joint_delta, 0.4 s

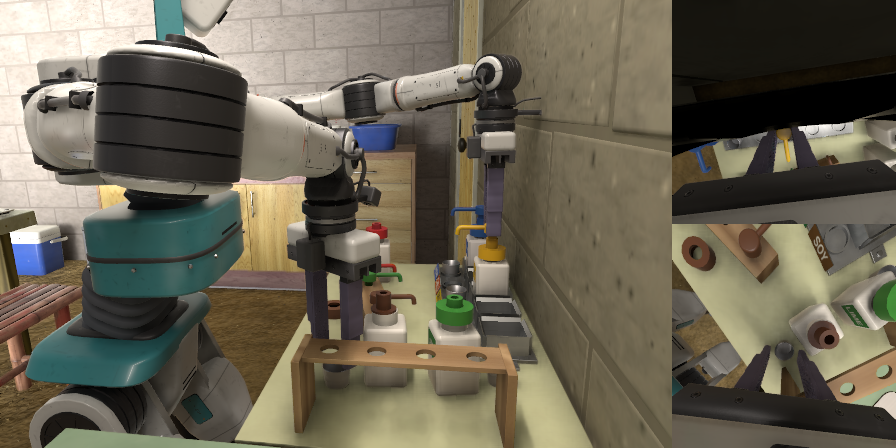R joints 92 51 -102 132 84 -81 34, 324 -180 49, 0 0 -100, 73 -69 0, 50. L joints 94 11 -86 56 -90 96 -140, 582 83 150, 1 0 -100, -9 -100 0, 26. Torso joints 326. Base. Camera 384 -769 359, -9 97 -23, 100 8 -3

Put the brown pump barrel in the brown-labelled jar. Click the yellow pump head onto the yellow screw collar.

R500497501491503500494500 L487498494494498490495490 T499 B500500500
